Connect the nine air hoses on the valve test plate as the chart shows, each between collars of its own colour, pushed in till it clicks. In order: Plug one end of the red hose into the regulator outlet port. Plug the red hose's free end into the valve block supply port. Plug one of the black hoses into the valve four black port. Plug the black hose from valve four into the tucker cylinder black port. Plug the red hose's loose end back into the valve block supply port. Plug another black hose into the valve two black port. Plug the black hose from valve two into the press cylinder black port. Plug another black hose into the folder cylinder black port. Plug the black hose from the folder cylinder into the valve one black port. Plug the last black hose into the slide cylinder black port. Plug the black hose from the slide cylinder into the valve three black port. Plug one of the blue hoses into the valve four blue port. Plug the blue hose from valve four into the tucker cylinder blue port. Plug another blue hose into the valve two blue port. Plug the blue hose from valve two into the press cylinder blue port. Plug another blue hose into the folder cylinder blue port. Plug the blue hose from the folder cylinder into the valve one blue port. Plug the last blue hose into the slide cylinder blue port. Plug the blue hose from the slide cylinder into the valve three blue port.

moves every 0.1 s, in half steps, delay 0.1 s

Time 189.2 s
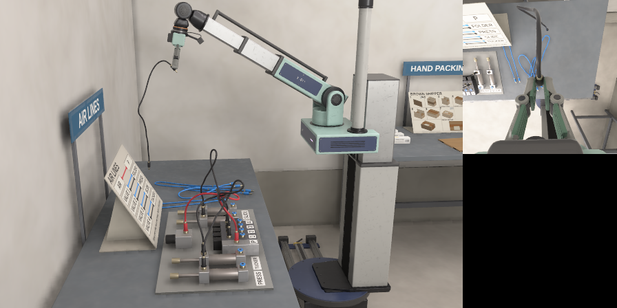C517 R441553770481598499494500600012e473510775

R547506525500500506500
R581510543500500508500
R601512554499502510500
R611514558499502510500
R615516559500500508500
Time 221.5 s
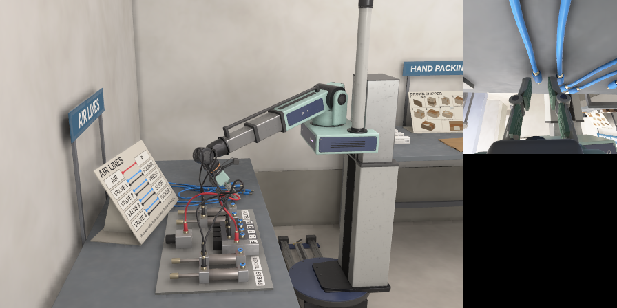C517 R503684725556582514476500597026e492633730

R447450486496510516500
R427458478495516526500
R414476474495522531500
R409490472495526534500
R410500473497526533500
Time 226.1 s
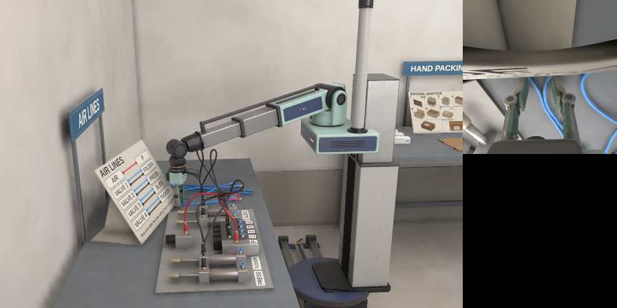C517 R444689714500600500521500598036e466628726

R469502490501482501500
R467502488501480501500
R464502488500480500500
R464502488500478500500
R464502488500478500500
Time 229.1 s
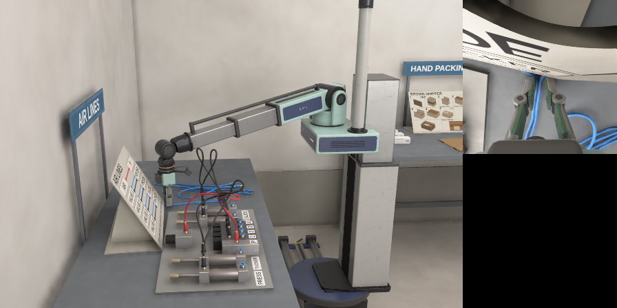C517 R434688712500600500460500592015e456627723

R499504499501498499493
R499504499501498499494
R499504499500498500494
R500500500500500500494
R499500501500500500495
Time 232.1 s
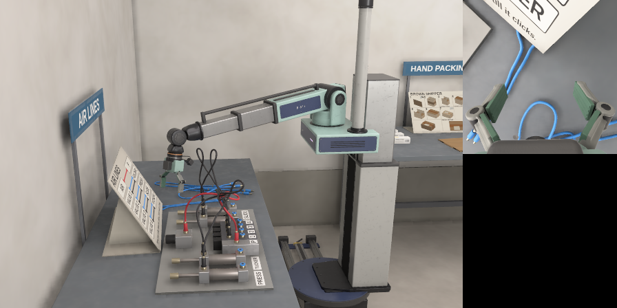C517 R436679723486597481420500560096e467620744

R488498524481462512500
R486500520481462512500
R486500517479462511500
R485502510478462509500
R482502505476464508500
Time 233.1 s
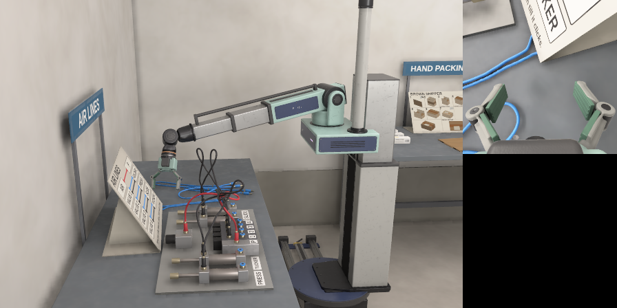C517 R429680725495583445400500509096e455628763

R478508474476468499500
R485504481484480499500
hold
hold
hold
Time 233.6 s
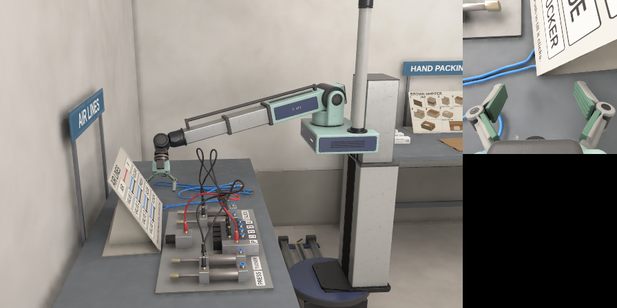C517 R426681721504577436400500495096e448632764

hold
hold
hold
R500504500
R500506500
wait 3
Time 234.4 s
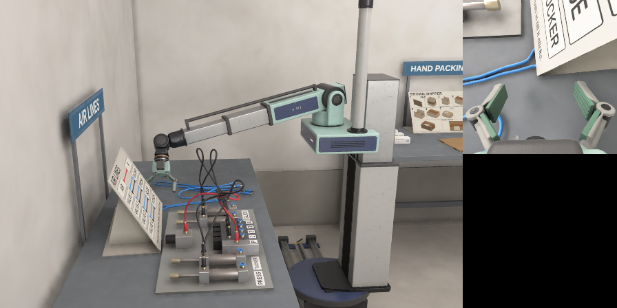C517 R426682721503577436400500495096e448633764

R509488522500500500460
R521476547503502500460
R539462578510508501460
R555456593518514501500
R565462589527522501460
R570470577532526498465
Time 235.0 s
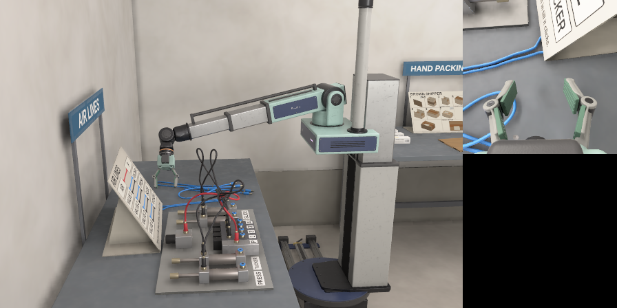C517 R433675734500581441400500500046e459624774

R567480563537530496500
R564488552538530495500
R561494543537530493500
R559496536538530492500
R559498534537530490500
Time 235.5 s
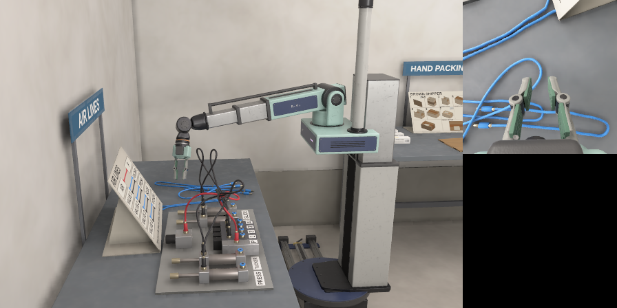C517 R447672746492593465402500521025e476615772

R558500532538530489500
R557500529535530486500
R556500528535530486500
R557500527535530483500
R557500527533530482500
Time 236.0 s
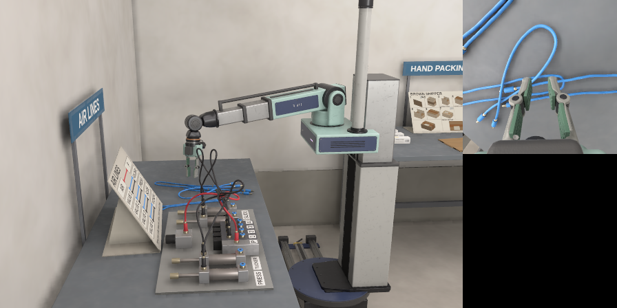C517 R459672753496600492410500543025e486612765

R557500527533530479500
R557500527532528478500
R559500528530528476500
R559502528530530476500
R560502529529530475500
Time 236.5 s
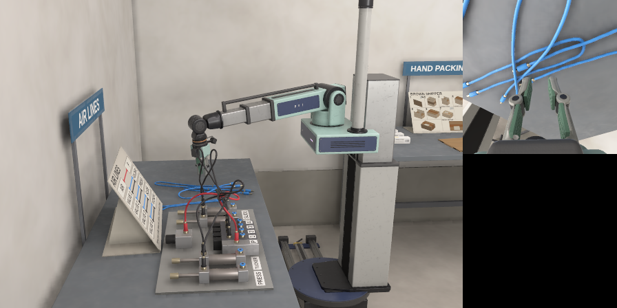C517 R471672759512598515421500561025e488613759

R562504528528530474500
R562506528526528472500
R562510528525528471500
R557514527525526471500
R555520527522524474500
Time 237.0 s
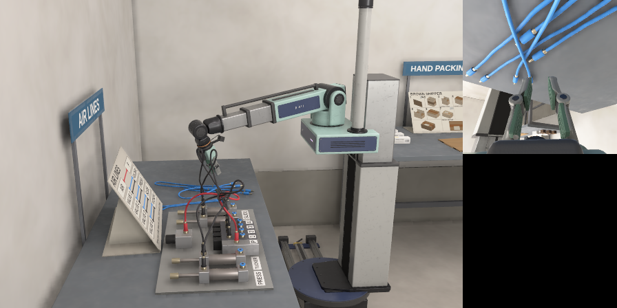C517 R485673765535589528436500577025e488619758

R546526521516518477500
R537530519511512483500
R523524511
R510514507
hold
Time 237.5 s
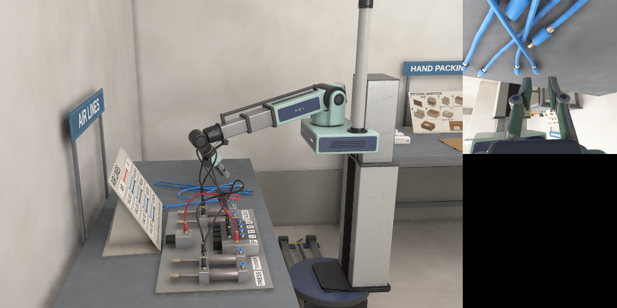C517 R493678769550581533445500583025e488627760

hold
hold
R530518509503484497495
R556532520504470496500
R554534518504472496500
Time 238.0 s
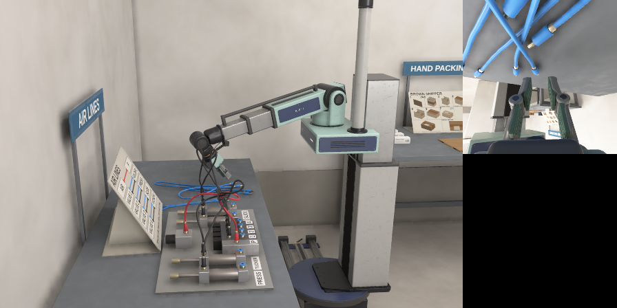C517 R497681771548579537439500579023e492630759

R530526512503484497500
R507522501
R499524499
R497522497
R499518499
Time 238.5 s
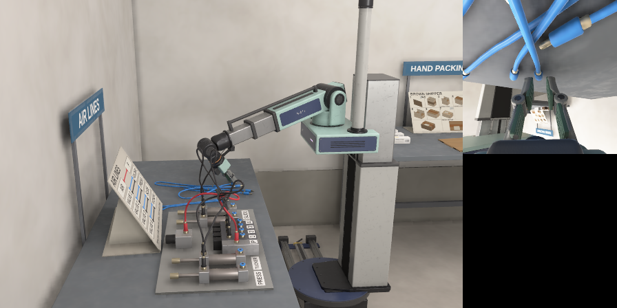C517 R500686772546578541434500575020e496635758

hold
hold
hold
R500500500500500500480
hold
hold
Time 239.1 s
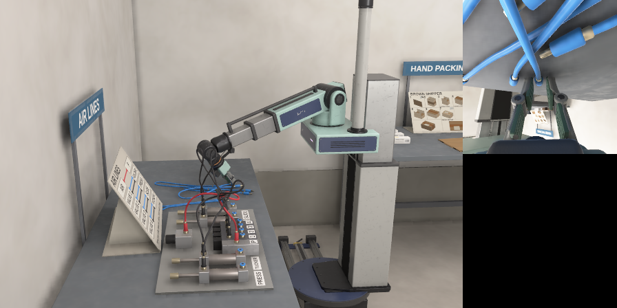C517 R500688772547578541434500575014e496636758

hold
hold
hold
R500528500
R499552499499500501500
R500552497493500507500
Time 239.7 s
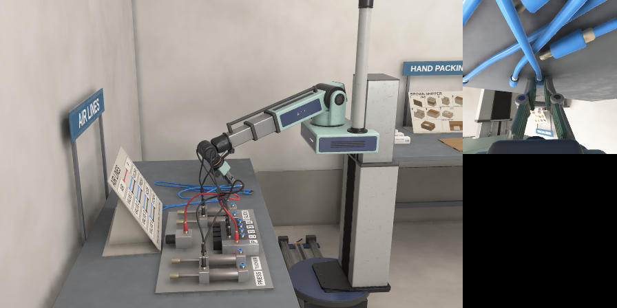C517 R500688772547578542434500575012e495637757

R498540493486502515500
R496504499501500499500
hold
hold
hold
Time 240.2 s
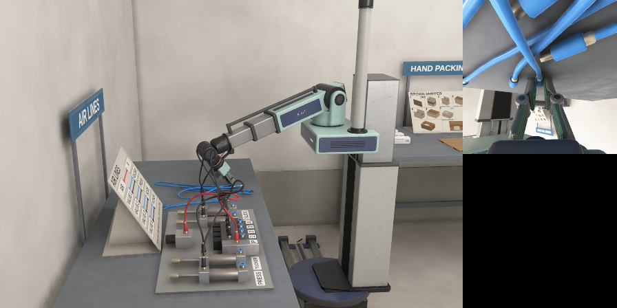C517 R500688772547577542434500575012e495637757

R497504500499500501500
hold
hold
R499470499495502506500
R500438494489502512500
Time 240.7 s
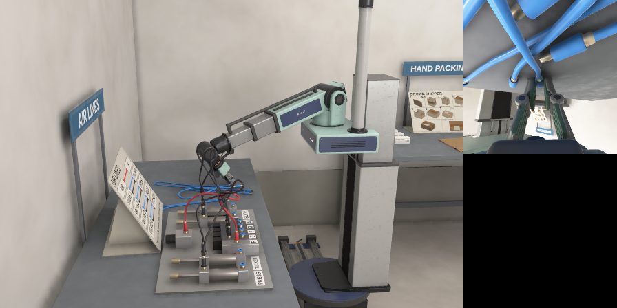C517 R500686771546579541434500575012e495636757

R503400491482506519500
R507382487480508525500
R509370481478514529500
R512366478478516529500
R515366473478520529500
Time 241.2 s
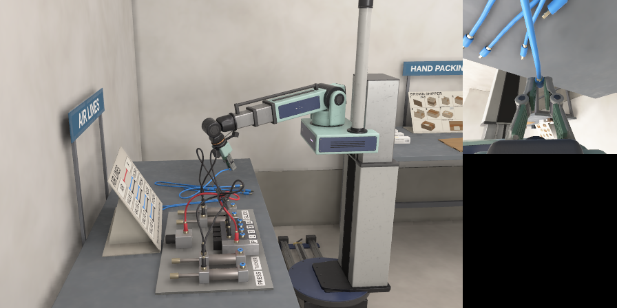C517 R501663769534590526439499580012e505609763

R515368470478522529500
R515368467480524530500
R515366467481524532500
R515366467483524533500
R515366467483524533500
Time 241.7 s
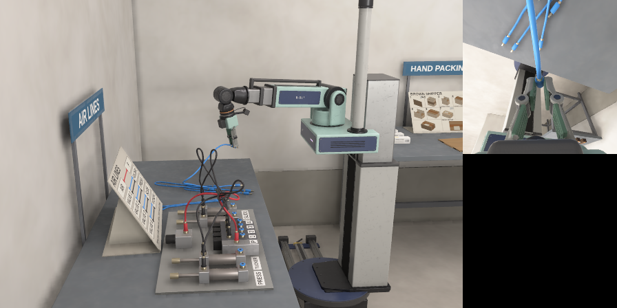C517 R504634762515599508454500589012e518582767

R515368467483524533500
R515368467484524534500
R515366467487524534500
R515366467488524536500
R513366468488524536500
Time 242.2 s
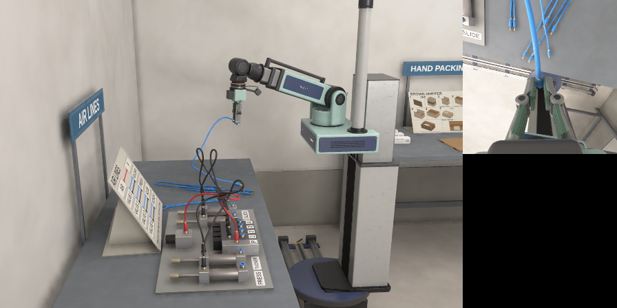C517 R507605755490599497470500595012e534558767

R513366468490524537500
R513364468491524536500
R513364468493526537500
R513364468495526537500
R513378466497524535500
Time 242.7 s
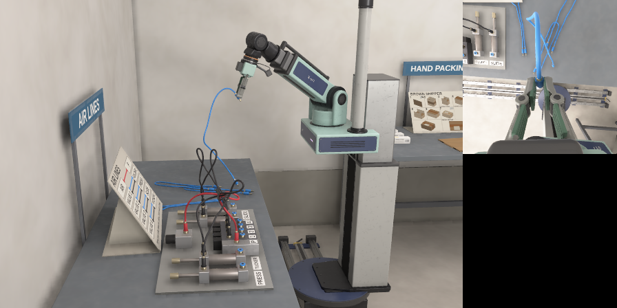C517 R511574748460592496489500599012e548538763

R509450459498516526500
R504532449
R500596442
R500616436
R502618433
